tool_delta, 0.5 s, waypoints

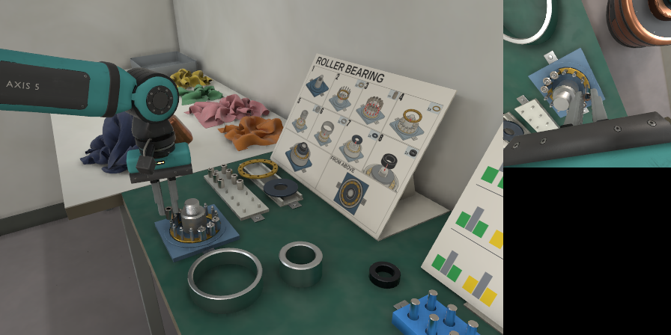R -189 414 666, 0 100 0, -97 0 -23, 15. Camera 486, -3 45 89, 100 6 0

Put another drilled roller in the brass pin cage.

R500500531500499501494
